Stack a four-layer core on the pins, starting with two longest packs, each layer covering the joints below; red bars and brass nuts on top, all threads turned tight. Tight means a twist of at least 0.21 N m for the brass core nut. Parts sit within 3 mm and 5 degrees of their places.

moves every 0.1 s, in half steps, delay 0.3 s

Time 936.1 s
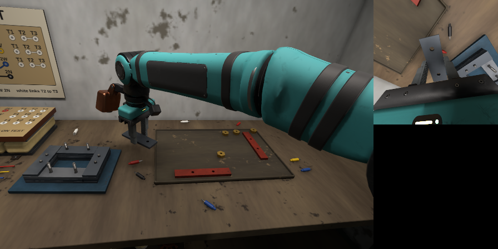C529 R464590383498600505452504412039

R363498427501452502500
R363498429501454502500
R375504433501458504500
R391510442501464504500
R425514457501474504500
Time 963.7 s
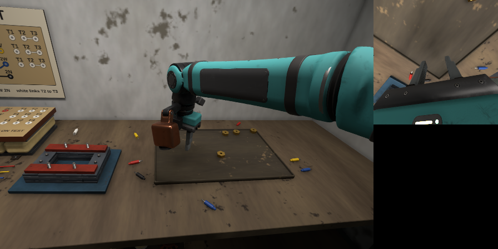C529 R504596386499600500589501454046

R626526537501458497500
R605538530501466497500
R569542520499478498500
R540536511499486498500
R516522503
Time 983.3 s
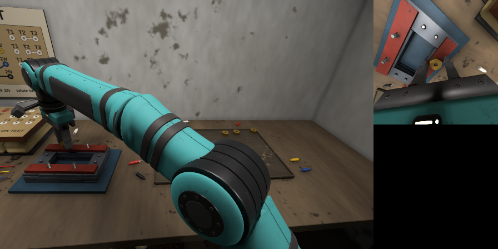C529 R406599383500600499414500551040

R502496499500350500500
R502496499500350500500
R501496497500350500500
R503496497500350500500
R503496497500350500500
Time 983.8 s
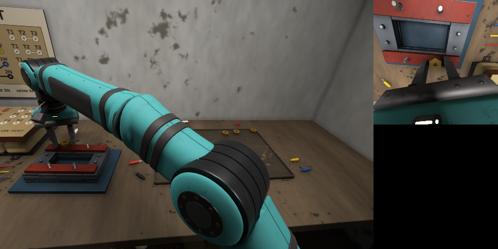C529 R406599383500600500411500455040

R504496499498352501500
R502496499498352501500
R502496499500352500500
R501498497500350500500
R501496497500350500500
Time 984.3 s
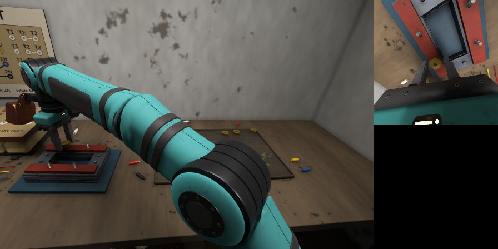C529 R406599382500600500491500400040

R501496497499350498500
R502496499499350498500
R501498497499350498500
R501496497500358500500
R501496497500396500500
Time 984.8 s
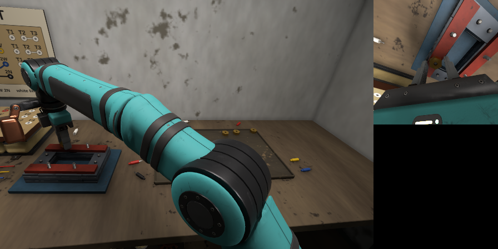C529 R406599383500600500579500439040

R501496497500440500500
hold
hold
hold
R504496499500500500460
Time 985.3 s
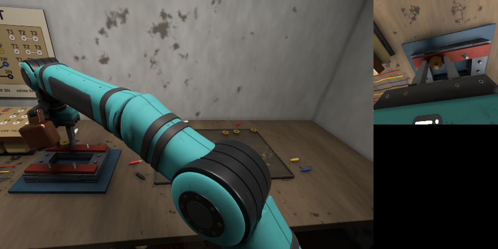C529 R406599383500600500600500509040

hold
hold
R501496497
hold
hold
R501496497500508500500
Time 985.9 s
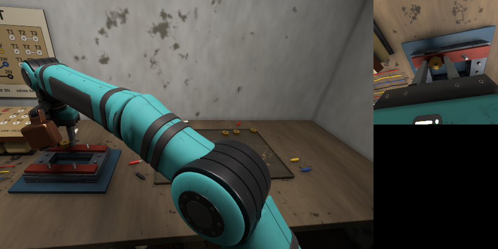C529 R406599383500600500599500511034

R501496497500544500500
R501496497500588500500
R501496497500624500500
R501496497501642502500
R501496497501648502500
R501496497501650502500
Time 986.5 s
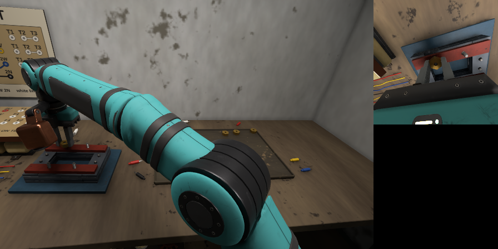C529 R406599383500600500600500494027

R501496497500650500500
R501496497500650500500
R501496497501650502500
R501496497501650502500
R501496497502648499500
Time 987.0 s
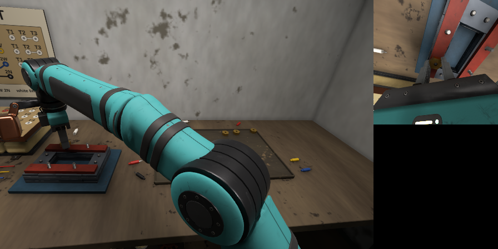C529 R406599383500600499551499414027

R501496497502648499500
R501496497502648499500
R501496496502650499500
R501496496502650499500
R501496496502650499500
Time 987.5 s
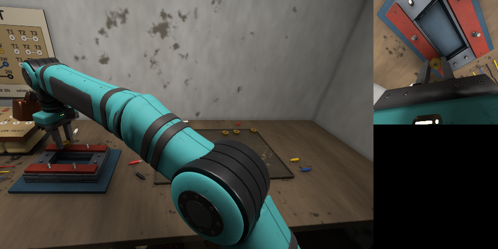C529 R406599383500600499454499411027

R501496496502650499500
R501496496502650499500
R501496496502650499500
R501496496500650500500
R501496496500648500500
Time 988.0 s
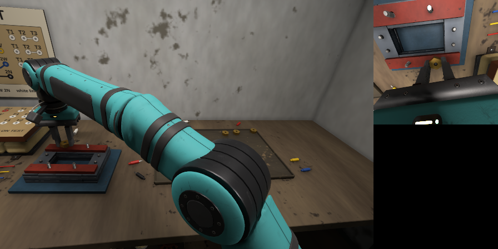C529 R406599383500600499400500491027

R501496496501648502500
R501496496501648502500
R499496496501650502500
R499496496500650500500
R499496496500642500500
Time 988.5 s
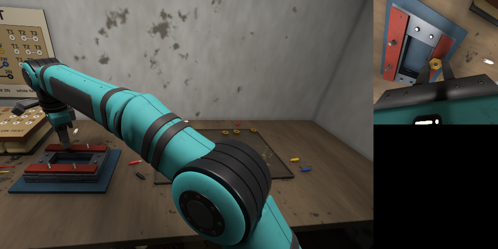C529 R406599383500600500439500579027

R499496496500604500500
R499496496500560500500
hold
hold
R499496498500502500500
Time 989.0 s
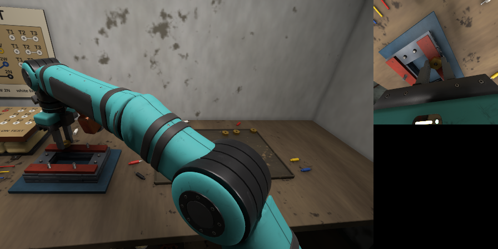C529 R406600383500600500530500595027

hold
hold
hold
R499496496500498500513
hold
hold
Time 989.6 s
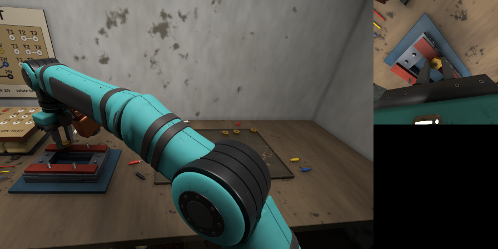C529 R406600383500600500541500591027

hold
R504496499501476502500
R504496499500434500500
R504496499500392500500
R501496497500364500500
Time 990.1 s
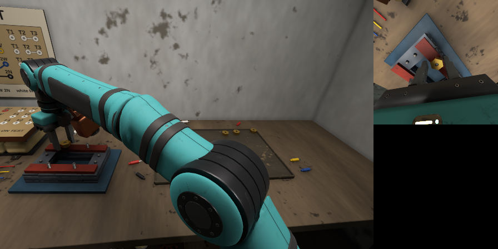C529 R406600382500600500540500592040

R501498497500354500500
R501496497500352500500
R501496497502350499500
R501496497501350502500
R501496497501350502500
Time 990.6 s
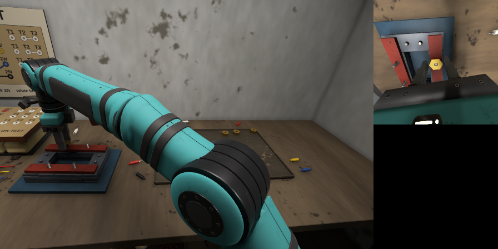C529 R406600383500600499468501595040

R504496499500350500500
R502496499500352500500
R501496497500352500500
R501496497500352500500
R503496497500350500500
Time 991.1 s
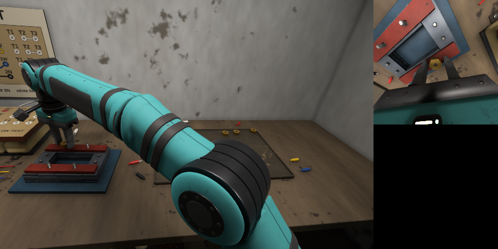C529 R406599383500600500403500523040

R503496497500350500500
R503496497500350500500
R502498499500350500500
R502496499500350500500
R502496499500350500500
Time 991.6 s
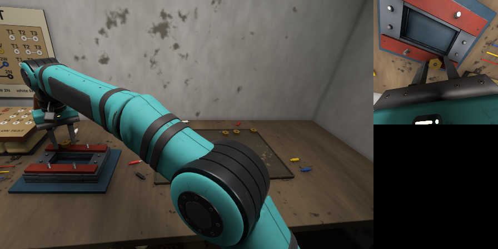C529 R406599382501600500428500430040

R501496497498352501500
R501496497498352501500
R501496497498352501500
R502498499500350500500
R502496499500350500500
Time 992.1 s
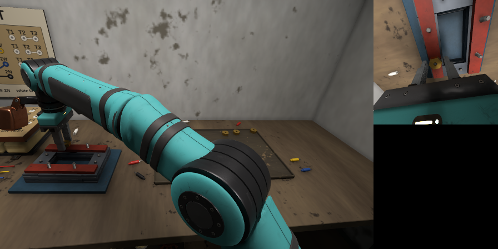C529 R406599382500600500521500402040

R502496499500350500500
R501496497499350498500
R501496497499374498500
R501496497502418499500
R501496497500460500500
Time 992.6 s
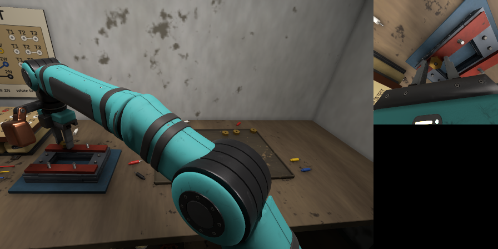C529 R406599383500600500594500465040

hold
hold
hold
R503498497500500500460
hold
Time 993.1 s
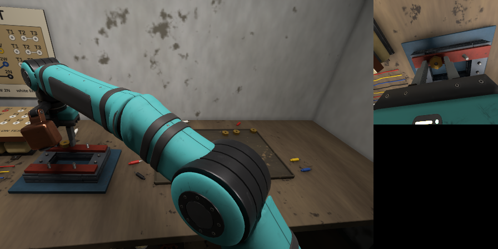C529 R406599383500600500599500511040

hold
hold
R501496497500524500500
R501496497500568500500
R501496497500610500500
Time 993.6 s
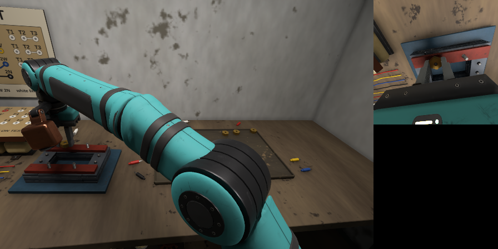C529 R406600383500600500599500511027

R501496497500636500500
R501496497500646500500
R501496497502648499500
R501496497502650499500
R501496497502648499500
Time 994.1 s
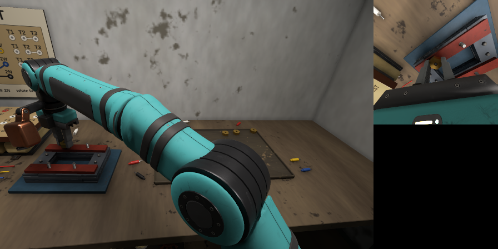C529 R406600383500600499591499458027

R501496497501650502500
R501496497501650502500
R501496497503650501500
R501496497503650501500
R501496497503648501500
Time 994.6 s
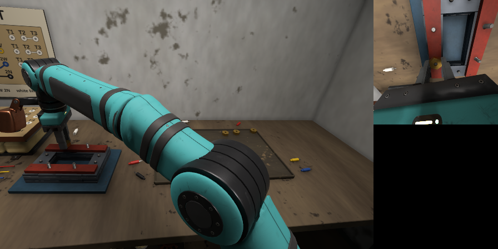C529 R406600383500600499513499401027

R501496496503648501500
R501496496502648499500
R501496496502650499500
R501496496500650500500
R501496496500650500500
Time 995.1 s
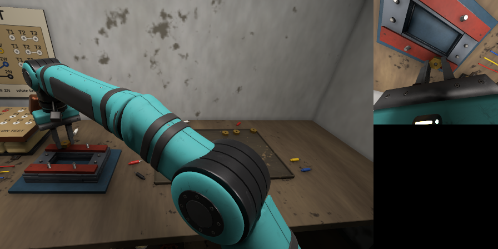C529 R406600383500600499423499436027

R501496496500650500500
R501496496500650500500
R501496496500650500500
R501496496500650500500
R501496496500648500500
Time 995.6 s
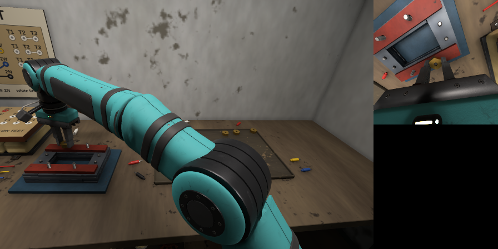C529 R406600383500600500405500531027

R499496496500648500500
R499496496500648500500
R499496496500650500500
R499496496500626500500
R499496496500584500500
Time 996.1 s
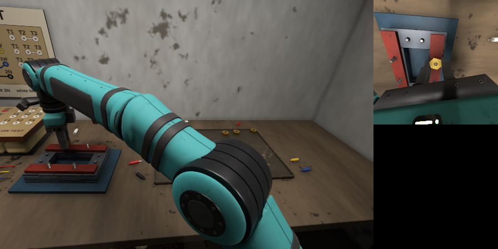C529 R406600383500600500475500597027

hold
hold
hold
hold
R499496498500498500513
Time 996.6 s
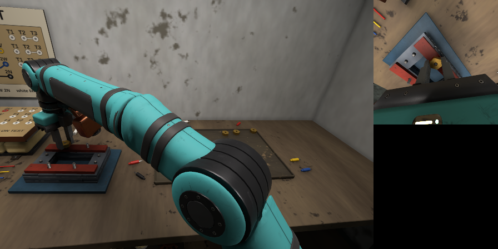C529 R406600383500600500540500592027

hold
hold
hold
R503496497500492500500
R503496497500456500500
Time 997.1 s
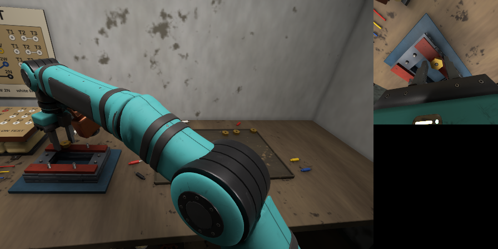C529 R406600382500600500540500591040

R501496497500412500500
R501496497500376500500
R501496497500358500500
R501496497500352500500
R501496497501350502500
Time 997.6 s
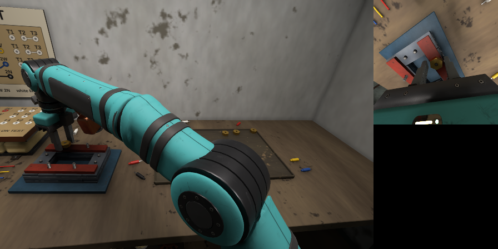C529 R406600382500600500516500599040

R501496497501350502500
R504498499501350502500
R504496499502350499500
R502496499502352499500
R501496497502352499500
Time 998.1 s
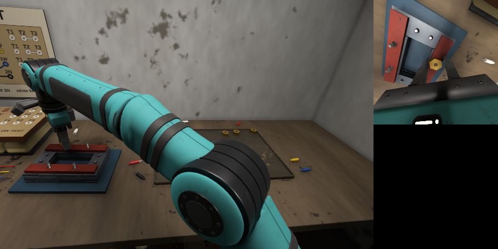C529 R406600383500600499426500567040

R501496497500352500500
R503496497500350500500
R503496497500350500500
R501496497500350500500
R501496497500350500500
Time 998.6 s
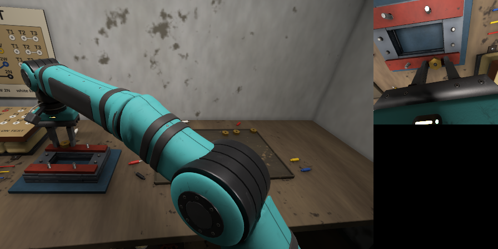C529 R406600383500600500404500474040

R502496499498350501500
R502498499498350501500
R502496499500352500500
R501498497500352500500
R501496497500352500500
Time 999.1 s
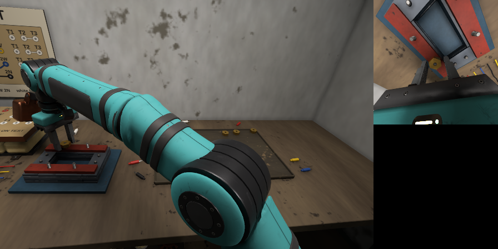C529 R406600382500600500471500404040

R503496497499350498500
R502496499499350498500
R502496499499350498500
R501496497500350500500
R501496497500358500500
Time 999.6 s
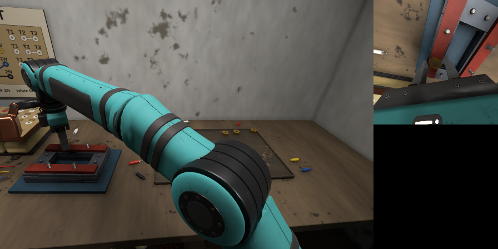C529 R406600382500600500565500424040

R503496497500396500500
R501496497500440500500
hold
hold
hold
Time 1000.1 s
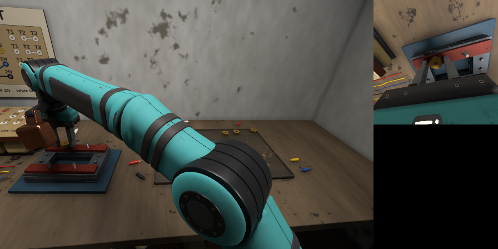C529 R406600382500600500600500505040

R504496499500500500460
hold
hold
hold
R501496497500508500500
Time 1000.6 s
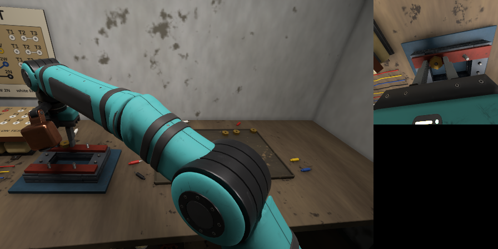C529 R406600383500600500599500511028

R501496497500544500500
R501496497500586500500
R501496497500620500500
R501496497500636500500
R501496497500642500500
R501496497500644500500
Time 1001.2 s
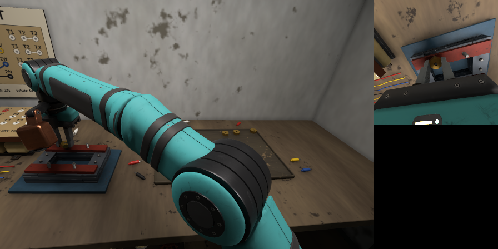C529 R406600383500600500600500494027

R501496497500644500500
R501496497500644500500
R501496497500644500500
R501496497501644502500
R501496497501644502500
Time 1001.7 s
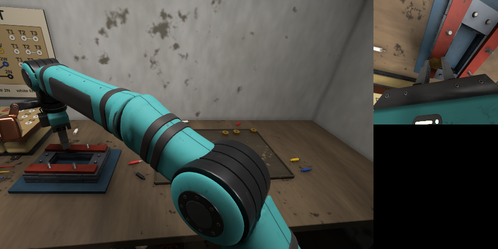C529 R406600383500600500554499416027

R501496497501644502500
R501496497500644500500
R501496497502644499500
R501496496502644499500
R501496496502644499500
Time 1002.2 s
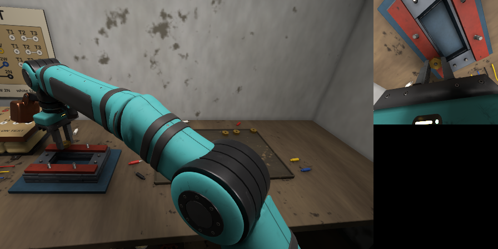C529 R406600383500600499461499408027

R501496496502644499500
R501496496502644499500
R501496496502644499500
R501496496500644500500
R501496496500644500500
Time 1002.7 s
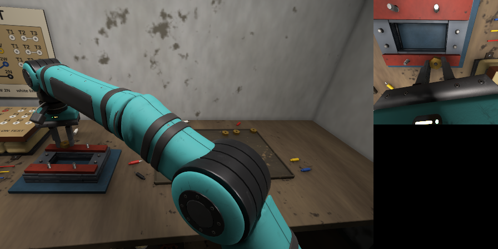C529 R406600383500600499402500480027

R501496496501638502500
R501496496501602502500
R501496496500562500500
hold
hold
